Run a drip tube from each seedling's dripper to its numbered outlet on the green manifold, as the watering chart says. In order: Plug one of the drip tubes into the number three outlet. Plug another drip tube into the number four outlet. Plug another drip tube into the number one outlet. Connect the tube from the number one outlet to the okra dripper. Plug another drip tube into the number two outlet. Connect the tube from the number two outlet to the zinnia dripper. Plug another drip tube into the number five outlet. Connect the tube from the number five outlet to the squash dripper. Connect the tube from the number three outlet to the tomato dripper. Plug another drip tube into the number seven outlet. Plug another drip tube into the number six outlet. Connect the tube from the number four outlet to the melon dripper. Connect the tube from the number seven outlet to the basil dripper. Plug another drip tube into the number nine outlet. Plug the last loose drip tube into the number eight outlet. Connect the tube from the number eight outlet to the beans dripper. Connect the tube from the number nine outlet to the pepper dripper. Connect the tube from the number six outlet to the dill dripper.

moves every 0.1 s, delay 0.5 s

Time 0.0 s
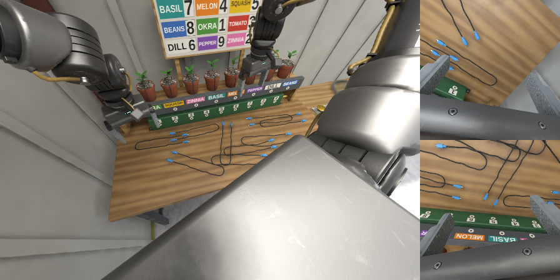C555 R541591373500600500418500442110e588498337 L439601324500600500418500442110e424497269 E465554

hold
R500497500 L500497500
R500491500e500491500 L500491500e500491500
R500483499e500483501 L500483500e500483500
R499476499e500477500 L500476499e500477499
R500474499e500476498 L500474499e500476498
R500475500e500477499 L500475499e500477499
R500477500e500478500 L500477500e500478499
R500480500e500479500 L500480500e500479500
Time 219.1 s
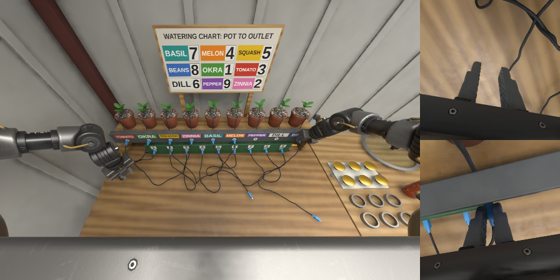C553 R629665374499592539600500502012e637568295 L398668321492599507563500578027e360566291 E500552

R500499499500500500500 B500500500
hold
hold
hold
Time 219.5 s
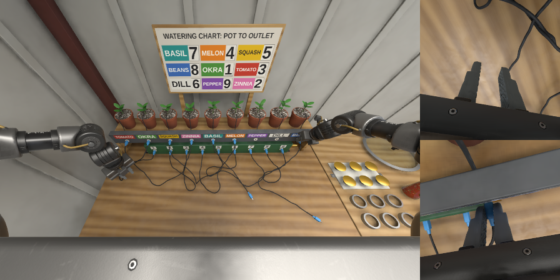C553 R629665373499591542600500502012e638568292 L398668321492599506563500577027e360566290 E500552

R500500500
hold
hold
hold
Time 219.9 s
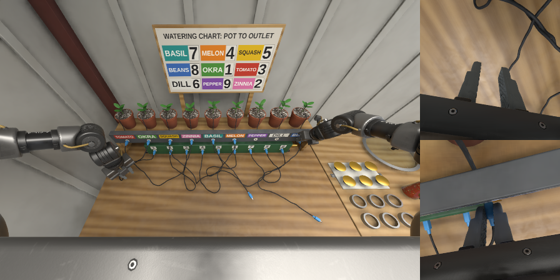C553 R629665373499591542600500502012e638568292 L398668321492599507563500577027e360566290 E500552

R500500500500500500515
hold
hold
hold
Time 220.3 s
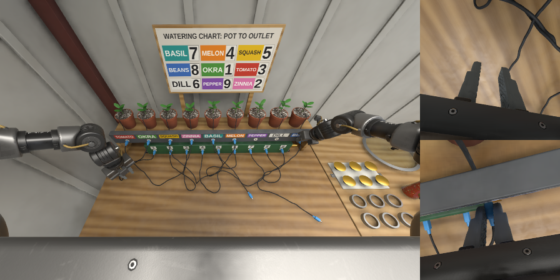C553 R629665373499591542600500502012e638568292 L398669321492599507563500577027e360566290 E500552

hold
R500497495
R500493487
R501488479499500500500
R501485472497501500500
R501486466495504500500
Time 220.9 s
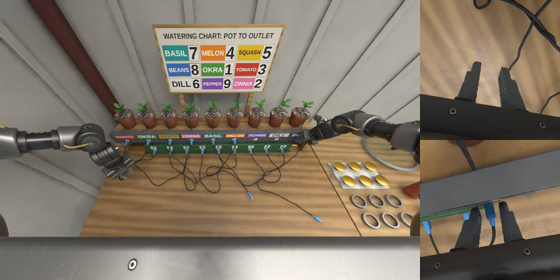C553 R629665373499591542600500502027e638568292 L398669321492599507563500577027e360566290 E500552

R500489463494508501500
R501495463494515501500
R501502466493521501500
R501508464493526502500
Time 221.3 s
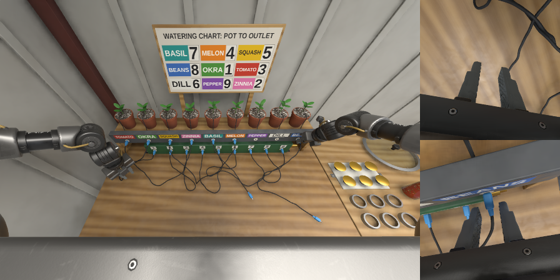C553 R630662368500591541600500502027e642566288 L398669321492599507563500577027e360566290 E500552

R501511460493532502500
R501513455494536503500e503502494
R500514452495539504500e502503494
R500513451496540503500
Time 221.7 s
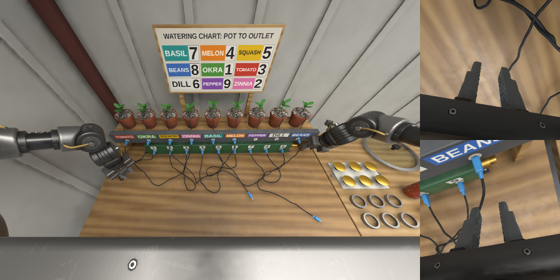C553 R630658353504594534599500489027e648562280 L398669321492599507563500577027e360566291 E500552

R500513451497540503500
R500514452498540502500
R500514451499541501500
R499513452500540499500
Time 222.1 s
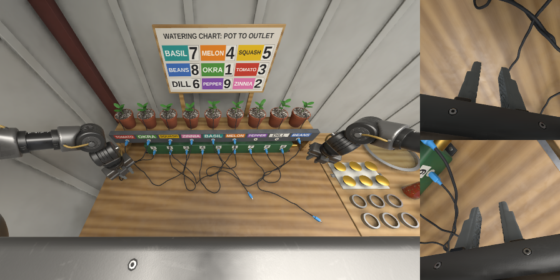C553 R630662336513597521584500446027e649563277 L398669321492599507563500577027e360566290 E500552

R499513452500540498500
R499513453500539497500e502506493
R500512455499537497500e501503496
R500510461498533496500e500504499
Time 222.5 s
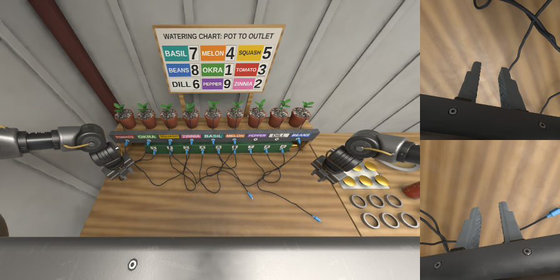C553 R631668315517598508540500408027e652566271 L398669321492599507563500577027e360566290 E500552

R500509468497527495500
R500511475497521495500
R500515481497515496500
R500518488497509496500
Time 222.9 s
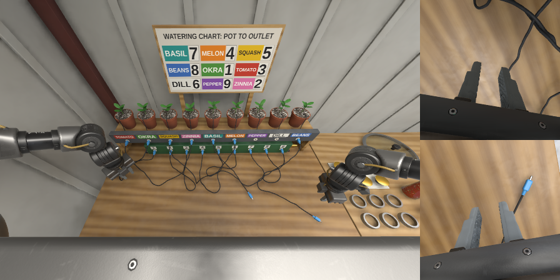C553 R630674295521598497482500402027e653569267 L398669321492599507563500577027e360566291 E500552

R500519495497504497500
R501517499498501498500
R500513499498500498500
R500508499
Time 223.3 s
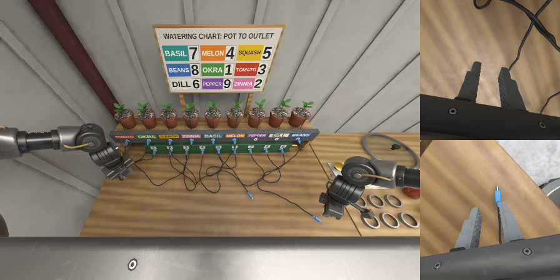C553 R630678280524596484444500417027e652571267 L398669321492599507563500577027e360566290 E500552

hold
hold
R500500500
R500504501
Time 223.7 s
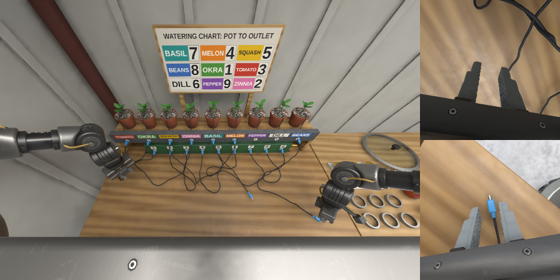C553 R630685277526594479437500422027e649577272 L398669321492599507563500577027e360566290 E500552

R500509501
R501514501
R500518500500501500500
R500516500
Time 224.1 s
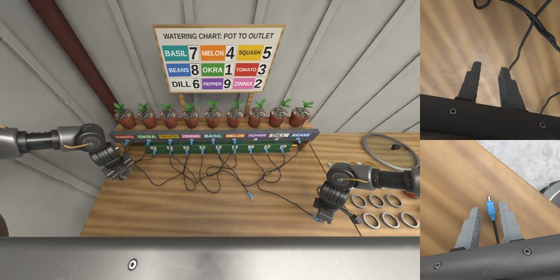C553 R631688277528593477437500422027e648579273 L398669321492599507563500577027e360566290 E500552

R500512500501500500473
R500506500
R500502500500500500500
hold
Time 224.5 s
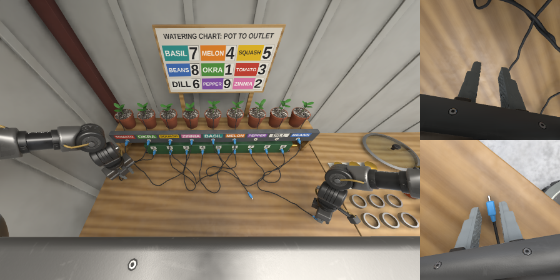C553 R631692277528593477437500422027e647581274 L398669321492599507563500577027e360566290 E500552

R500498500
R500492500
R500485500501500501500
R500475500502500502500
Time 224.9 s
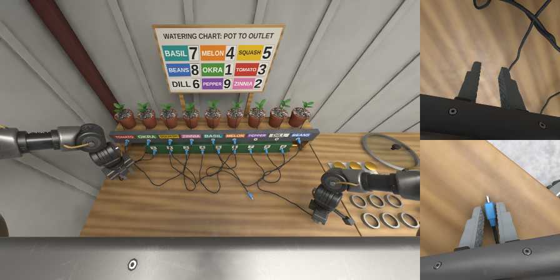C553 R631697277528593478437500423013e645584275 L398669321492599507563500577027e360566290 E500552

R499467501502499503500
R495463505502496503500
R491466511502492504500e507480494
R486475519503486504500e502485503
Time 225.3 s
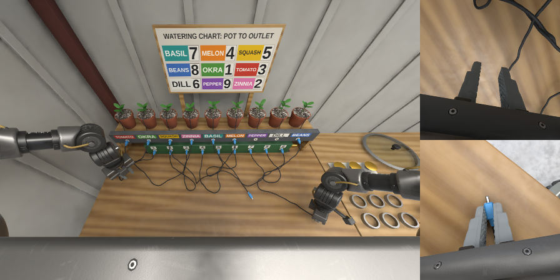C553 R631696277528593477437500423012e646583274 L398669321492599507563500577027e360566290 E500552

R481484527503480505500
R474488535502473505500
R468489541501468505500
R465489546501464505500
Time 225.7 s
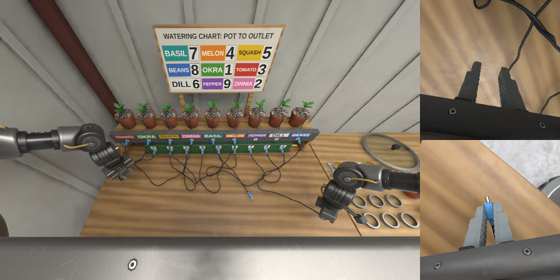C553 R630683278525595481439500421012e651575269 L398669321492599507563500577027e360566291 E500552

R462488550501461505500
R461488550500459504500
R461488550500459502500e476494537
R460487551500459501500
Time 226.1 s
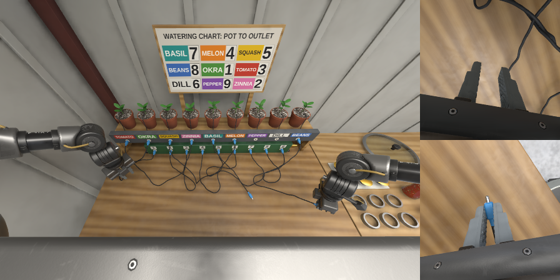C553 R622674289522597492464500407012e650571273 L398669321492599507563500577027e360566291 E500552

R461487550500460500500
R461487550501459500500
R461487549502460499500
R462487548503461499500
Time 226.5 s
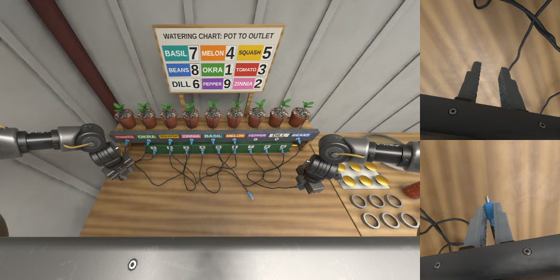C553 R606670309516599503520500402012e643571286 L398669321492599507563500577027e360566290 E500552

R464488546504463499500e474492522
R469489540505468499500e479491517
R474491533506473499500
R481494525506480499500
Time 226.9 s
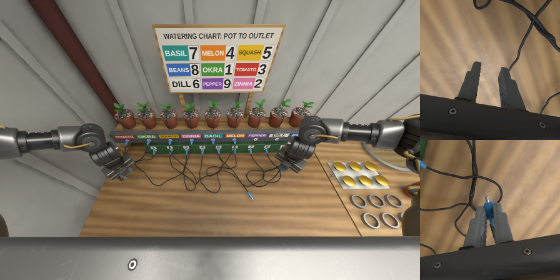C553 R589664331511599511572500431012e631568301 L398669321492599507563500577027e360566290 E500552

R487497519506486500500
R493503516506492500500
R497509514506496500500
R499514514505499500500
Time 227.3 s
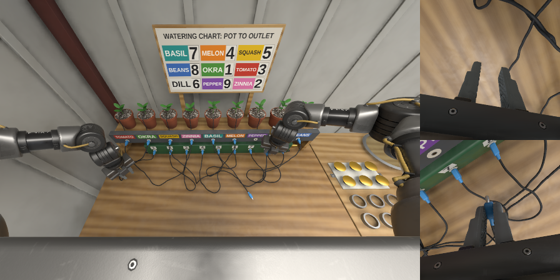C553 R575659349505598520596500473012e619565311 L398669321492599507563500577027e360566290 E500552

R500515515504500500500
R500513512
R500508508502500500500
R500504504
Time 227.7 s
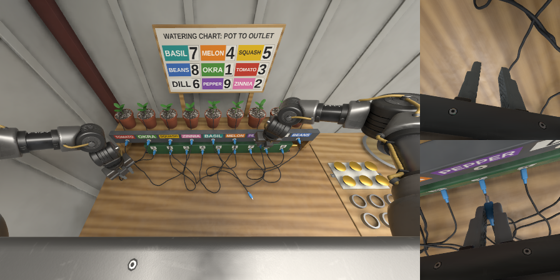C553 R567658360500595530600500500012e616565313 L398669321492599507563500577027e360566290 E500552

hold
hold
R500500501
R500500504
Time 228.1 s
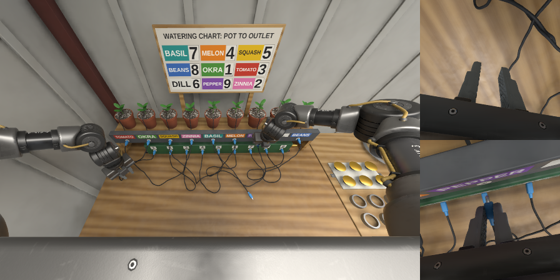C553 R567664366500594535600500501012e614569314 L398669321492599507563500577027e360566290 E500552

R500500508
R500500511
R500500512
R500500512
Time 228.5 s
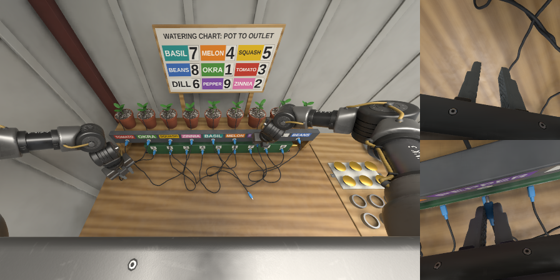C553 R567665367500593536600500502012e614570314 L398668321492599507563500577027e360566290 E500552

R500499516
R501500519
R501500520
R501500521
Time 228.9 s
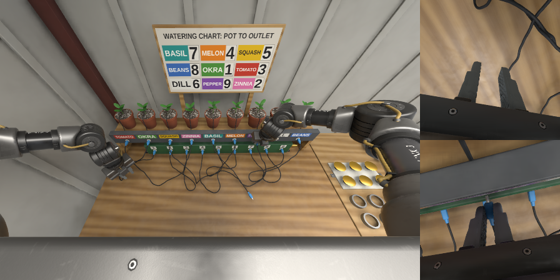C553 R567665370500593536600500502012e612570315 L398669321492599507563500577027e360566290 E500552

R500500519 L500502504
hold
hold
hold
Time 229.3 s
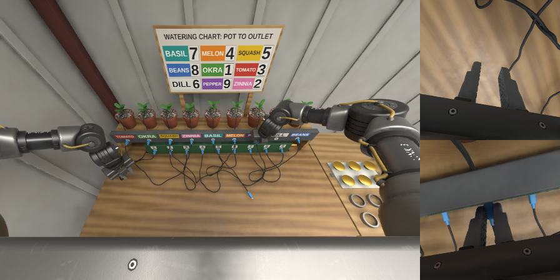C553 R567665373499594533600500502012e610571318 L398668322492599507563500577027e360566292 E500552

R500500513
R500500508
R500499503 L501502504
R500499498
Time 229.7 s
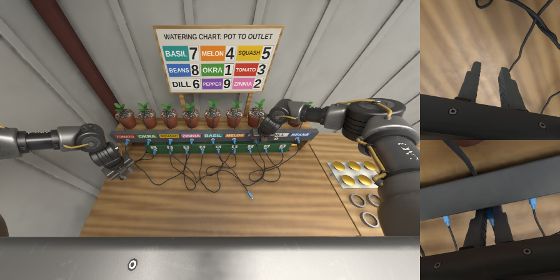C553 R567665374500595532600500502012e608571319 L398668322492599507563500577027e360566292 E500552

hold
R499498498
R500498498 L500499500
hold
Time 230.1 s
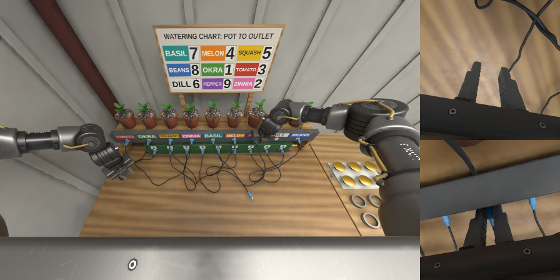C553 R567665372500594533600499502012e609570317 L398668321492599507563500577027e360566291 E500552

R500499499500500500500 B500500500
hold
L500500499
hold
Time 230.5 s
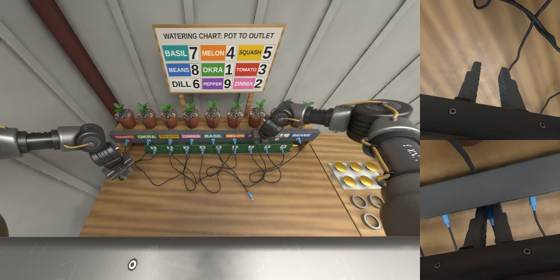C553 R567665371500594535600500502012e611570315 L398669321492599506563500577027e360566290 E500552

R500500500
hold
hold
hold
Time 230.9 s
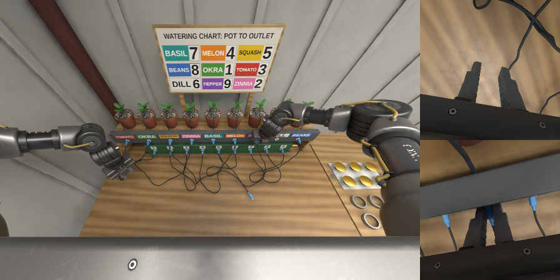C553 R567665372500594535600500502012e611571315 L398668321492599507563500577027e360566291 E500552

R500500500500500500515
hold
hold
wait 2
R500498494501500500500
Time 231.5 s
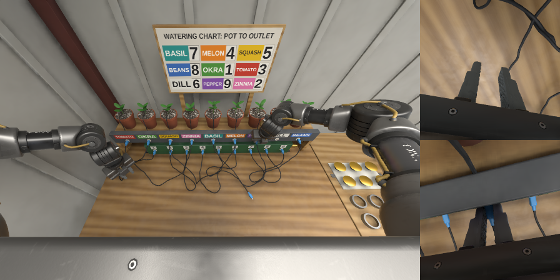C553 R567665372500594535600500502012e611571315 L398669321492599507563500577027e360566291 E500552

R500495486
R501491475
R501488464
R500487457
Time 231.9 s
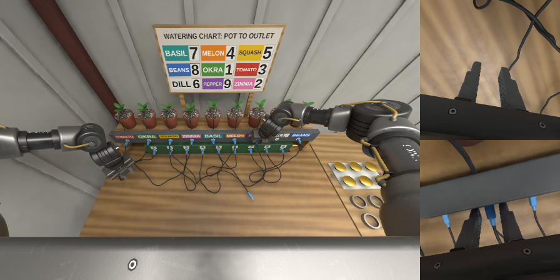C553 R567665372500594535600500502027e611571315 L398669321492599507563500577027e360566291 E500552

R499488454498499501500
R496496449493496500500
R491506445487492499500e498498501
R485517443480488498500e488501509
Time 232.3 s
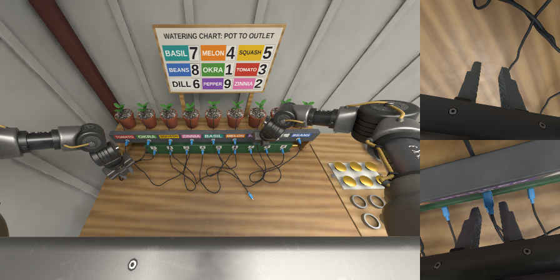C553 R567663366500593536600500502027e615570313 L398669321492599507563500577027e360566290 E500552

R482525444475484496500
R482529445473483494500
R482530445473482493500
R484530451476484492500
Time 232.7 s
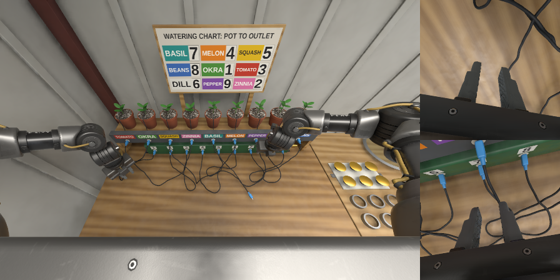C553 R567659347499595532600500504027e622568309 L398669321492599507563500577027e360566291 E500552

R488531459480487492500e454525514
R492529472486491495500e463520509
R496525486494496498500
R499520495498499499500
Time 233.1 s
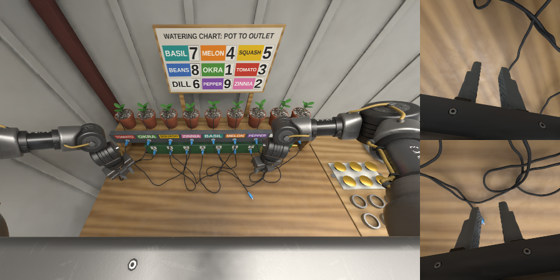C553 R560668322501600500597499525027e613571314 L398669321492599507563500577027e360566291 E500552

R500515499
R500509501
hold
hold
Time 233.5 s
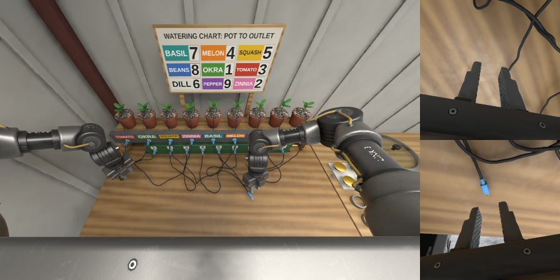C553 R555681305514595472590500544027e595581320 L399669321492599507563500577027e360566291 E500552

hold
R501500499
R501504499500499500500
R500509499
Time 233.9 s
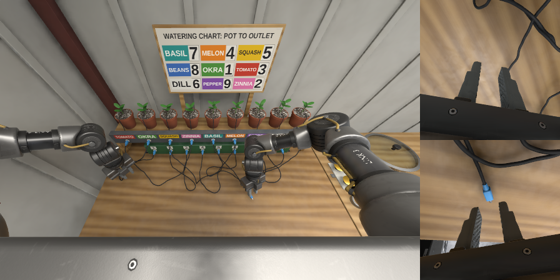C553 R554688304515594470589500545027e592586319 L398668321492599507563500577027e360566291 E500552

R500515500500498500500
R500518500
R499515500
R500511500501500500473
